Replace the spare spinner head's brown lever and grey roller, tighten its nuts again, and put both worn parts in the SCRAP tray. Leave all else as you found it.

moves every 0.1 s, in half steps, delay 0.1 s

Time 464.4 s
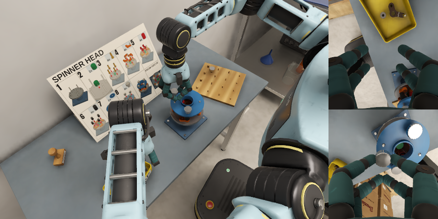C555 R502632358502600492597500525019t519483631i519517631m481505626r481494627e562578408 L476639307500600500450500587046t519531631i519469631m481468631r481531631e491581231

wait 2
R502506500500498500500
R502518500500496500500
R504538501500494500500
R504554501500494502500
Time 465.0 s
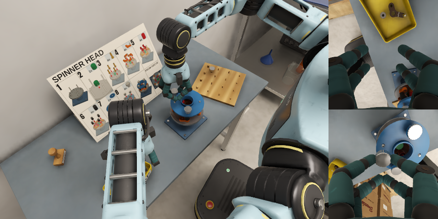C555 R502633358502600492597500526019t519483631i519517631m481505626r481494627e562579408 L476639307500600500450500587046t519531631i519469631m481468631r481531631e491581231

R504552501
R504540501
R502522500
hold
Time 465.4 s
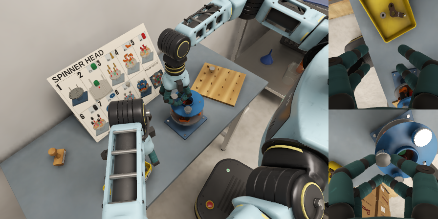C555 R502640358502600492596500528019t519483631i519517631m481505626r481494627e562582409 L476639307500600500450500587046t519531631i519469631m481468631r481531631e491581231

hold
R502500502
hold
hold
R496500501500548500500e499490496
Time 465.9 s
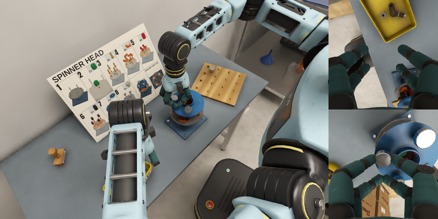C555 R502642358502600492596500528019t519483631i519518631m481505626r481494627e562583409 L476639307500600500450500587046t519531631i519469631m481468631r481531631e491581231

R488500500500598500500
R482500503498642500500e501480496
R479500508498660500500e501476494
R480500512498666500500e501474492
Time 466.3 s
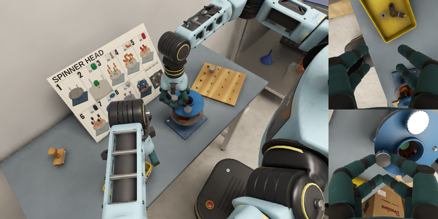C555 R500642358497600492595500469019t519483631i519517631m481505626r481494627e562580408 L476639307500600500450500587046t519531631i519469631m481468631r481531631e491581231

R483500517500666500500e500472490
R487500520500668500500e500474490
R492500524500668502500e502472489
R498500525500668502500e502470487
